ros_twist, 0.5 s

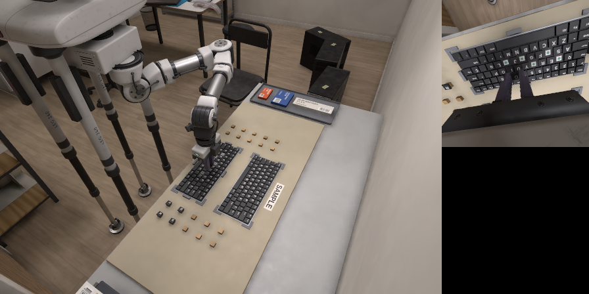R 572 -78 56, 1 0 -100, 11 99 0, 16. Base. Camera 921 -640 807, -33 62 -71, 91 42 -5

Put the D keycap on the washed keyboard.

twist: {linear: {x: -0.024, y: 0.135, z: -0.032}, angular: {x: 0.00, y: 0.01, z: 0.01}}
gripper: {position: 0.014}
cmd_vel: {linear: {x: 0.000, y: 0.000}, angular: {z: 0.000}}
